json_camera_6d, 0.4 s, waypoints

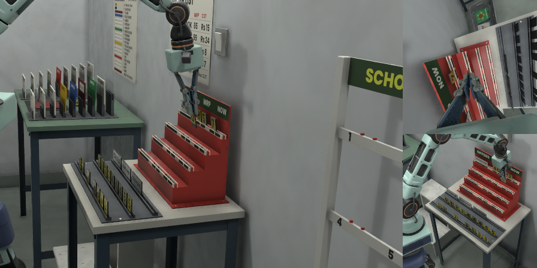R -28 -76 1590, 13 94 31, -92 24 -32, 3. Base. Camera 572, 5 -97 -24
{"arm": {"position": [-0.028, -0.076, 1.590], "rotation": [0.374, 0.244, -0.895, -0.918, 0.236, -0.319], "gripper": 0.003}, "base": [0.000, 0.000, 0.000]}

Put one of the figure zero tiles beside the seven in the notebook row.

{"arm": {"position": [0.038, -0.069, 1.573], "rotation": [0.373, 0.242, -0.896, -0.916, 0.247, -0.315], "gripper": 0.000}, "base": [0.000, 0.000, 0.000]}
